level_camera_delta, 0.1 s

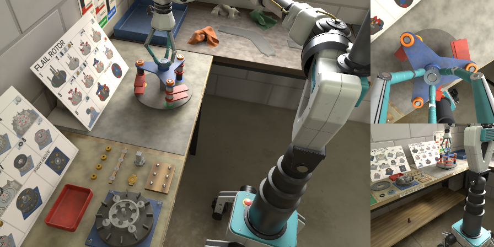R -50 642 932, 1 100 0, 98 -1 20, 35, tips 0 -24 199, 21 12 199, -21 12 199. Base. Camera 1624, 4 73 68, 100 -5 0

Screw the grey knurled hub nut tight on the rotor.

R499500500501523501482t500511496i486492495m514492495 B500500500
